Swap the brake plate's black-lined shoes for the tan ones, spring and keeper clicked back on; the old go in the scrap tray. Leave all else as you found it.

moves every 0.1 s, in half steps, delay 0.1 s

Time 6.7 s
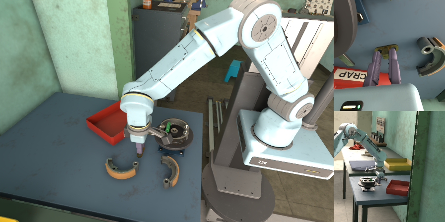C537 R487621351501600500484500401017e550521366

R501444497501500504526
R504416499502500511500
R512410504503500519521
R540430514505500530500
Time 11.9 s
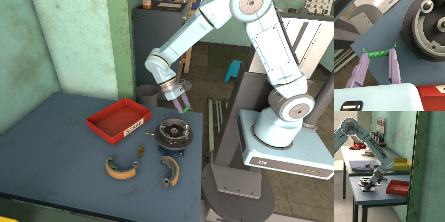C537 R523614392553575459439500421041e548518396

R504546502496504493500
R501524502
R501510502
hold
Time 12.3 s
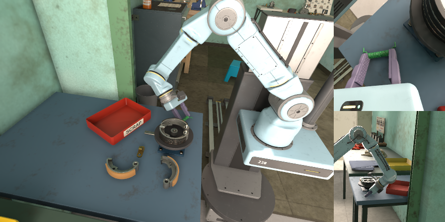C537 R524622393555570455436500423041e544523397

hold
R500504500
R500502500501498502510
R500500500501498502506
R500500500501500502500
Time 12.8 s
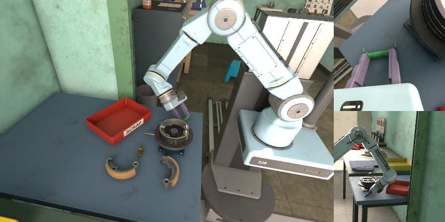C537 R524622393555570455437500422047e544523397

hold
hold
hold
R487482509501498502500
R475460514503496505481
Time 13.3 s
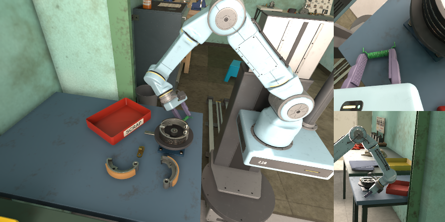C537 R524622393555571455437500423047e545522397

R478436500513488516500
R487422480522476531472
R492430462527466545500
R491450453528460551500
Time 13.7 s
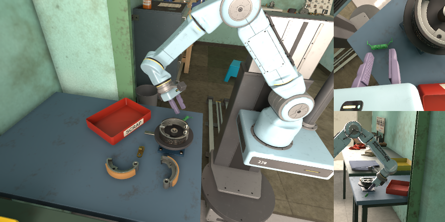C537 R519607391546584471448499415019e558509389

R488472446527460556500
R487490444521462558500
R488498453514468548500
R493500467509476535500
